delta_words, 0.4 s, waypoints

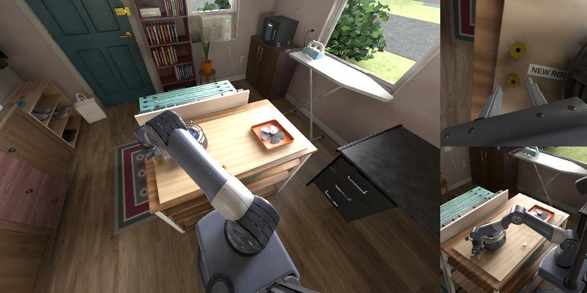R -367 739 481, 0 100 0, 64 0 77, 44. Base. Head -22 52. Camera 796, 0 79 62, 100 0 0

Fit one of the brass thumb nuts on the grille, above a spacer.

R left 2 down 28 E501499
